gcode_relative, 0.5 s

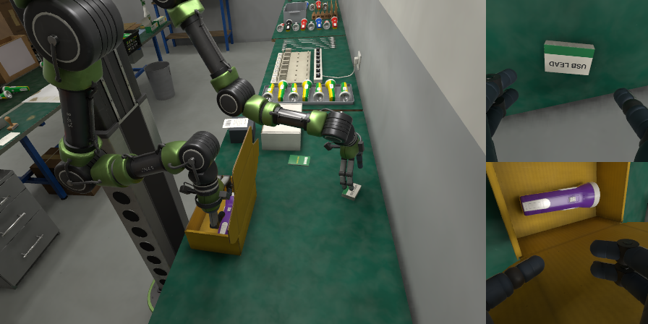R 264 -167 182, 5 51 -86, 2 86 51, 43, tips 0 -30 129, 12 30 131, -12 30 130. L 640 100 86, 22 -10 -97, 40 92 0, 103, tips 0 60 145, 12 -60 147, -12 -60 147. Base. Camera 498 -704 796, -23 74 -63, 97 21 -11

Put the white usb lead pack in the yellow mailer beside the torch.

T1 G91 G1 X0.0 Y0.0 Z0.0 A0.0 B0.0 C0.0 S43.1
T2 G91 G1 X-0.9 Y-0.1 Z-50.9 A0.0 B0.0 C0.0 S86.7
T2 M100 (thumb) 0.0 -7.7 0.0
T2 M100 (index) 0.0 5.9 -0.1
T2 M100 (middle) 0.0 5.9 -0.1
